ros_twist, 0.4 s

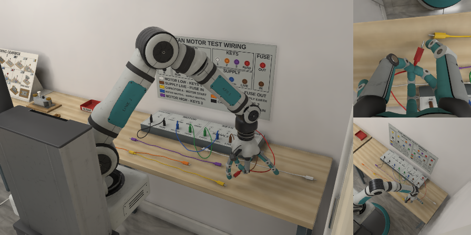R 477 -313 56, 0 0 -100, 86 51 0, 0, tips 0 -5 133, 56 -18 154, 5 4 134, -5 4 134, -111 -36 130. Base. Camera -489 -626 814, 75 47 -46, 50 -86 -5

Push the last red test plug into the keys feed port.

twist: {linear: {x: 0.000, y: 0.000, z: 0.000}, angular: {x: 0.00, y: 0.00, z: 0.00}}
gripper: {position: 0.008}
thumb: {thumb_x: 0.000, thumb_y: 0.000, thumb_z: 0.000}
index: {index_x: -0.036, index_y: 0.013, index_z: -0.003}
middle: {middle_x: 0.000, middle_y: 0.000, middle_z: 0.000}
ring: {ring_x: 0.000, ring_y: 0.000, ring_z: 0.000}
little: {little_x: 0.000, little_y: 0.000, little_z: 0.000}
cmd_vel: {linear: {x: 0.000, y: 0.000}, angular: {z: 0.000}}
